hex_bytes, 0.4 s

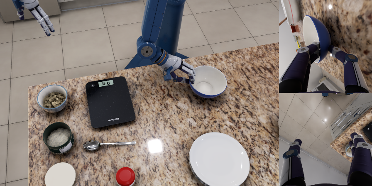R -399 698 812, 0 100 0, 85 0 -53, 126, tips 0 -75 146, 12 74 147, -12 74 147. L 210 849 658, 77 62 -16, -60 79 13, 3, tips 0 15 145, 12 -6 146, -12 -6 146. Camera 902, 1 82 57, 100 -1 0

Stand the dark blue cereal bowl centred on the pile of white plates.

80080080080080080000080080080080080080080080080085362D6B3800800800FFF8007D87E68008197F980082A7F0
